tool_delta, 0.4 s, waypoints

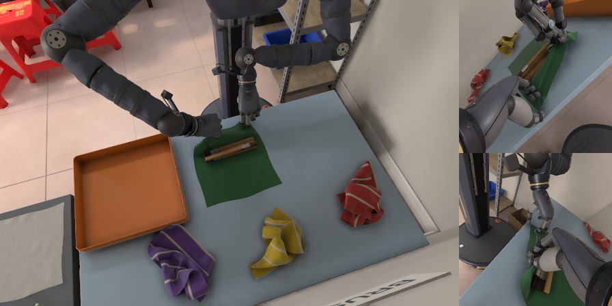R -94 777 478, -5 99 17, 91 -3 41, 0, tips 15 39 125, 24 49 125, 7 50 127, -10 43 56, -22 42 51. L 27 832 563, -1 100 -1, -8 1 100, 31, tips 14 -22 124, 24 -69 125, 6 -68 125, -10 -40 66, -22 -39 60. Base. Camera 847, -3 89 45, 100 3 0

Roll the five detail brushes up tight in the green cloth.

R500500500t501515495i498494498m499492496r500500500l501499500 L499496501500500500488t500494500i500506500m500508500r500500500l500500499 B500500500
